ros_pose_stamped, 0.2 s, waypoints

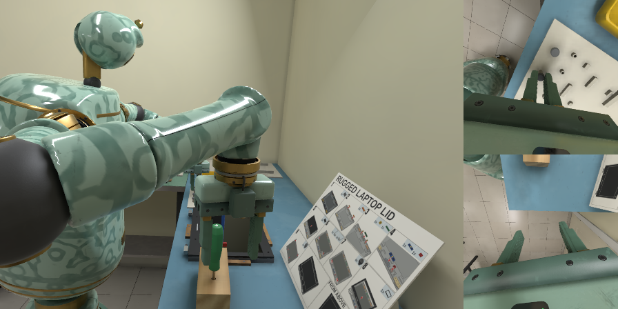R 360 -362 235, 1 0 -100, 99 13 1, 66. L 389 534 38, 0 0 -100, 99 14 0, 12. Base. Camera 258 -793 488, 21 96 -21, 98 -20 7
right_pose: {position: {x: 0.3602, y: -0.3619, z: 0.2354}, orientation: {x: 0.661, y: 0.751, z: 0.001, w: 0.003}}
right_gripper: {position: 0.0658}
left_pose: {position: {x: 0.3890, y: 0.5336, z: 0.0375}, orientation: {x: -0.656, y: -0.755, z: -0.001, w: 0.003}}
left_gripper: {position: 0.0123}
base: {forward: 0.0000, left: 0.0000, turn_left: 0.000}

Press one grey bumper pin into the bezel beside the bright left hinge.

right_pose: {position: {x: 0.3602, y: -0.3621, z: 0.2354}, orientation: {x: 0.661, y: 0.751, z: 0.002, w: 0.003}}
left_pose: {position: {x: 0.3893, y: 0.5292, z: 0.0621}, orientation: {x: -0.656, y: -0.755, z: -0.002, w: 0.003}}
left_gripper: {position: 0.0000}
base: {forward: 0.0000, left: -0.0001, turn_left: 0.000}
